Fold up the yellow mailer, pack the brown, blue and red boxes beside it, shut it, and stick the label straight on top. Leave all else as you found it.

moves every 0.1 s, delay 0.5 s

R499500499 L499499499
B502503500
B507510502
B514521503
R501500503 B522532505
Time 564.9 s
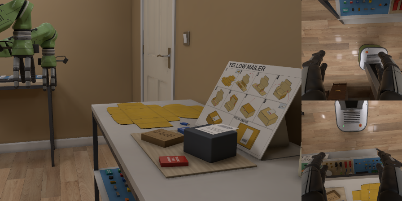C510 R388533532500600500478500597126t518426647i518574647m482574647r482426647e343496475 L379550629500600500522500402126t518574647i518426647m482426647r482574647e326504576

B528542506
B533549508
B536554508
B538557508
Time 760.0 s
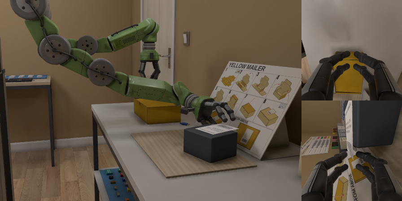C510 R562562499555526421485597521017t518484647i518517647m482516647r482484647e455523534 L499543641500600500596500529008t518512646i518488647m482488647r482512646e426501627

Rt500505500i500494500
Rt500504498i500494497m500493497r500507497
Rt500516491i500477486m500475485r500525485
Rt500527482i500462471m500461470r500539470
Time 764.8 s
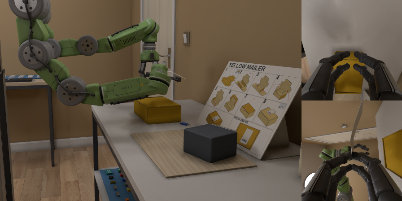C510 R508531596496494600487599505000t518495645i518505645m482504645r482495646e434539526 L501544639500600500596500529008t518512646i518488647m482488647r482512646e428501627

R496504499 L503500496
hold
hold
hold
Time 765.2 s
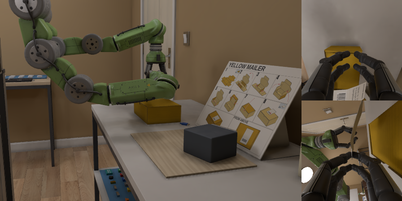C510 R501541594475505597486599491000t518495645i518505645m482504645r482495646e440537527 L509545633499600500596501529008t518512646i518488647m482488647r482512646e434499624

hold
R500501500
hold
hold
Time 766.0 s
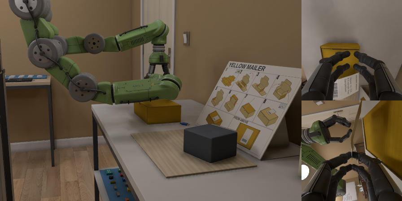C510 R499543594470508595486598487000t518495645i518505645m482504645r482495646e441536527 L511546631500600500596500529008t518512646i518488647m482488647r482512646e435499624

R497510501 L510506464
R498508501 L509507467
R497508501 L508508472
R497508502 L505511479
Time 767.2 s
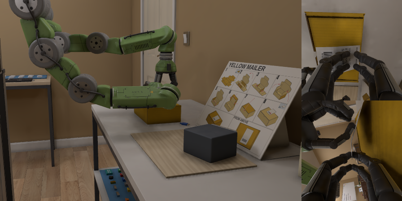C510 R498552595470508595486598487000t518495645i518505645m482504645r482495646e440537527 L518556607499600500596500529008t518512646i518488647m482488647r482512646e441499613

hold
Lr500501501
hold
Rt499523485i500465475m500465474r500536474
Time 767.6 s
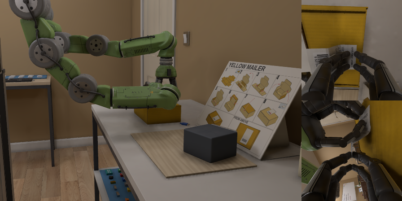C510 R498552595470508595486598487000t519496645i518505645m482504645r482495646e440537527 L518560607500600500596500529008t518512646i518488647m482488646r482511646e441501612

Rt500508496i500487494m500486494r500514494 Lr500502501
Rt500499500i500500501m500500501r500500501
Rt500499500i500501500m500501500r500499500
Rt500499500i500502500m500501499r500499499 Lt500500501
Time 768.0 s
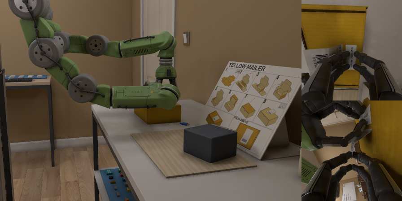C510 R498552595470508595486598487000t519495645i518505645m482504645r482495646e441537527 L518560607501600500596499529008t518512646i518488646m482488646r482511646e441501613

Rt500499500i500503500m500501499r500499499 Lr500503502
Rt500494500i500507500m500506499r500494499
Rt499491500i500510501m500508500r500492500 Lt500501501
Rt499493500i500511500
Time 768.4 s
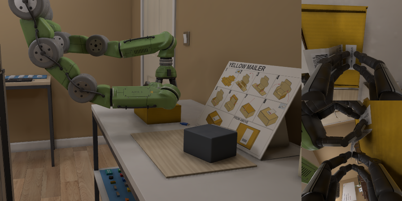C510 R498551595470508595486598487000t519493646i518505646m482506647r482494647e441537527 L518560607501600500596499529008t518512646i518488646m482488646r482511646e441501613

Rt499497501i500509501
Ri500507501r500498500
R494499499m500501500 Lr500504502
R488498496r500499500 Lt500502500r500505502
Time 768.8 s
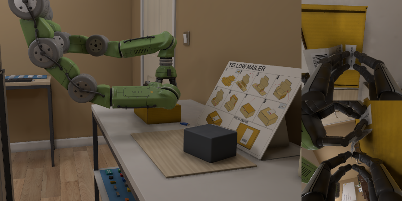C510 R498551595470508595486598487004t519490646i518510646m482509646r482490646e441537527 L519560607501600500596499529007t518511647i518488647m482488647r482511646e441501612

R481497493t500499500i500503501
R479496488500501500500i500501501
R482493477500503500500i500497500 Lr500506502
R490491465500505500500i500495499 Lm500499500
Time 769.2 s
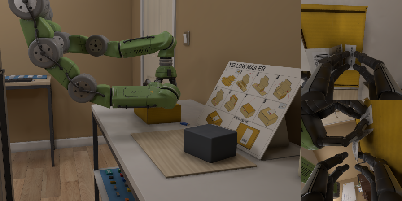C510 R498551595470508595486598487017t518485646i518517646m482515646r482485646e440537527 L519560607501600500596499529007t518511647i518488647m482488647r482511646e441501612

R500488454500506501500 L498500500
R508486447500507501500 L496494500t500501501
R513483445500508500500 L485493497r500505502
R513482449500508500500i500499500 L475496493t500499500m500501500r500499500
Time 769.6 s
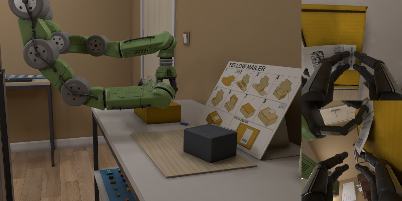C510 R490550591471509595486598487021t518484647i518521647m482516646r482484646e430541525 L519560607501600500596499529008t518512646i518488646m482488647r482511646e441501613

R507487468501505500500 L477505494r500497499
R501494488 L489511498r500496499
R500499499 L497511501
Lr500499500
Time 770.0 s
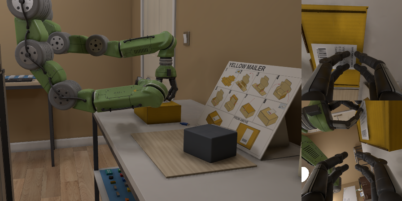C510 R492545571481509598484598488017t518484647i518517646m482516646r482484646e427542519 L518559607500600500596500529009t518513647i518488647m482487647r482515648e439502612

L498501501
L496494500
L485493497
L474496493
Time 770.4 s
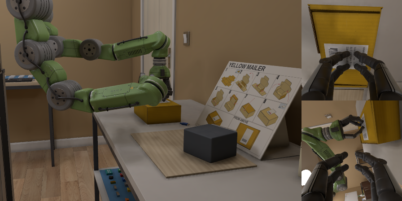C510 R494541560487508599484598490017t518484647i518516646m482516646r482484646e428541516 L511560605501600500596499529007t518512646i518488647m482488647r482512647e434506612

L477506494
L489511498
L498510500
hold
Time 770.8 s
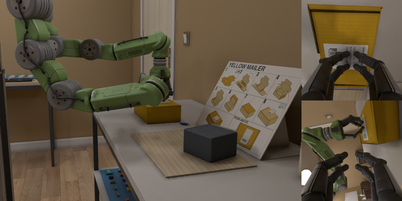C510 R495541560487508599483598490016t518484647i518516646m482516646r482484646e428541516 L511559605500600500596500529008t518512647i518488647m482488647r482512647e433505612

L499500501
L497494500
L486493497
L476496493
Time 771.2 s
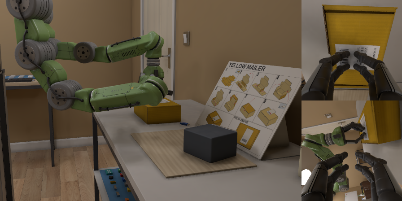C510 R494541560487508599484598490016t518484647i518516646m482516646r482484646e428541516 L504560603501600500596499529007t519511646i518488647m482488647r482511646e428509611

L479505495
L490511498
L498511501
hold
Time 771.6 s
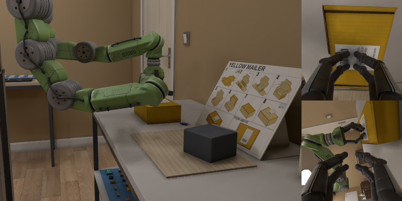C510 R495541560487508599483598490016t518484647i518516646m482516646r482484646e428541516 L504559602500600500596500529008t518512647i518488647m482488647r482512647e427508611

hold
R500500501
Lt500502501r500502501
hold
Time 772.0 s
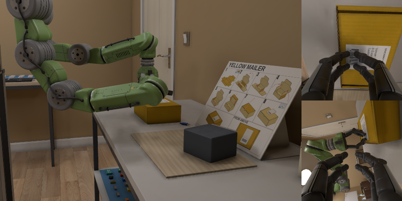C510 R494541560487508599484598490016t518484647i518516646m482516646r482484646e428541516 L498561601501600500596499529007t519511646i518488647m482488647r482511646e422511611

R501499501499501500500t500497500i500503500m500504500r500497500 L499506501t500505501i500498500m500497500r500506501
R507493500500504500500t500491500i500509500m500509500r500491500 L499497501t500513501i500492500m500490500r500513501
R513488498500508500500t500486500i500514500m500514500r500486500 L498487502500500500500t500521501i500484500m500482500r500521501
R515484497500510499500 L496478510500498496500t500523500i500482500m500481500r500523500
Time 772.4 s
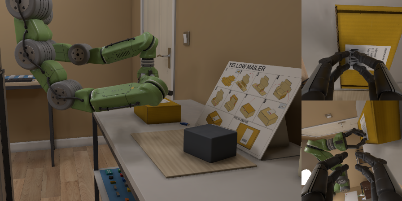C510 R495541560487508599483598490016t518484647i518516646m482516646r482484646e428541516 L498561601501600500596499529007t519511646i518487647m482488647r482511646e422511611

R515483497500511499500 L492475521501496492500t500510500i500488500m500488500r500511500
R514483498500511500500e498498500 L488477532502494488500t500501500m500495500r500503500e475513511
R514483498500510500500e499496500 L486479538503493486500i500499500r500498500
R515484498500510500500m500501500 L486481541503492485500m500501500
R516485498500511500500 L488481542503492485500
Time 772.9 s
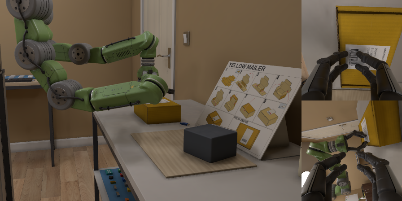C510 R499538560494509599482598490037t518473647i518526646m482525646r482475647e428541516 L498558601501600500596499529032t519526647i518478647m482477647r482525647e421510611

R517485498500511500500 L488482541503492485500
R516484497500511499500 L488481541503492484500
R516484497500511499500 L487482541503492484500
R514485498501510500500 L487483538503493486500
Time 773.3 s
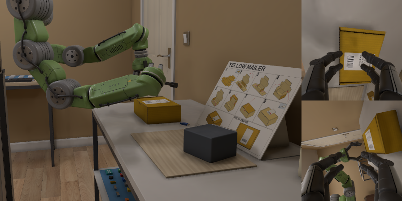C510 R506531558508509599482598493045t518469647i518530646m482530646r482470647e427539516 L494548614518598504591482537046t519531647i518469647m482469647r482531647e409515616

R509490499501506500500 L491489524502495491500
L496495510
R500500500500501500500
hold
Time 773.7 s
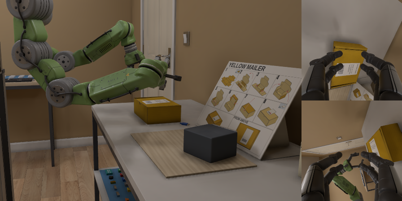C510 R513525557523509597481598495045t518469647i518530646m482530646r482470647e427539516 L490541631539592510580461546045t519531647i518469647m482470647r482531647e397522620

hold
hold
hold
hold
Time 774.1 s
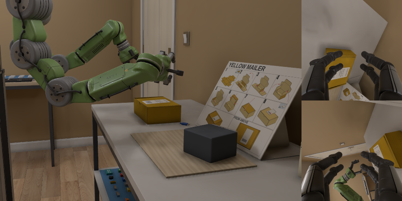C510 R517522557529508595481598497045t518469647i518530646m482530646r482470647e427538516 L488537640548587515572452549045t519531647i518469647m482470647r482531647e393524621

R498499500 L499500500
hold
hold
hold
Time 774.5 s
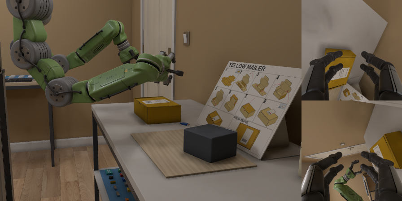C510 R517522557530508595481598497045t518469647i518530646m482530646r482470647e427539516 L488537640548587515573452549045t519531647i518469647m482470647r482531647e393524621

hold
hold
L499500501
hold
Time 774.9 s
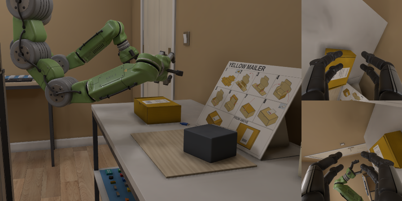C510 R517522557530508595481598497045t518469647i518530646m482530646r482470647e426539516 L488537640548587515573452549045t519531647i518469647m482470647r482531647e393524621

hold
hold
hold
hold
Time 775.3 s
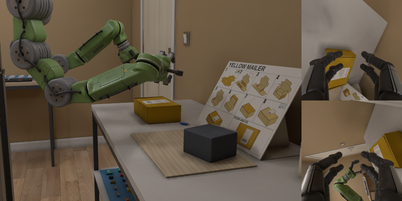C510 R517522557530508595481598497045t518469647i518530646m482530646r482470647e426539516 L488537640548587515573452549045t519531647i518469647m482470647r482531647e393524621

done
